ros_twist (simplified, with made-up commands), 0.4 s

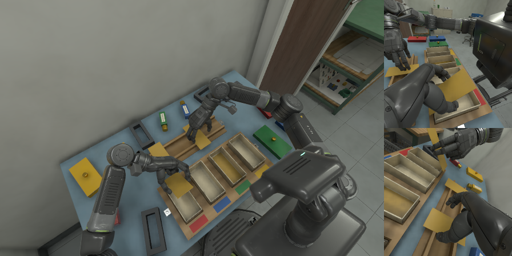R 532 -46 877, -11 1 -99, 0 100 1, 73, tips 15 3 124, 24 91 125, 6 91 125, -10 40 66, -21 39 60. L 394 161 929, -65 -2 -76, -2 100 -1, 60, tips 15 -10 124, 23 -84 125, 6 -85 125, -9 -41 63, -21 -39 57. Base. Camera 206 227 1586, 45 -31 -84, -58 -81 -1

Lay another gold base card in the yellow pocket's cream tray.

right_twist: {linear: {x: 0.045, y: 0.003, z: -0.065}, angular: {x: 0.01, y: -0.23, z: 0.00}}
right_gripper: {position: 0.073}
right_thumb: {thumb_x: 0.000, thumb_y: 0.000, thumb_z: 0.000}
right_index: {index_x: 0.000, index_y: 0.000, index_z: 0.000}
right_middle: {middle_x: 0.000, middle_y: 0.000, middle_z: 0.000}
right_ring: {ring_x: 0.000, ring_y: 0.000, ring_z: 0.000}
right_little: {little_x: 0.000, little_y: 0.000, little_z: 0.000}
left_twist: {linear: {x: -0.024, y: 0.015, z: 0.001}, angular: {x: -0.01, y: 0.09, z: 0.00}}
left_gripper: {position: 0.045}
left_thumb: {thumb_x: 0.000, thumb_y: 0.000, thumb_z: 0.000}
left_index: {index_x: 0.000, index_y: 0.000, index_z: 0.000}
left_middle: {middle_x: 0.000, middle_y: 0.000, middle_z: 0.000}
left_ring: {ring_x: 0.000, ring_y: 0.000, ring_z: 0.000}
left_little: {little_x: 0.000, little_y: 0.000, little_z: 0.000}
cmd_vel: {linear: {x: 0.000, y: 0.000}, angular: {z: 0.000}}
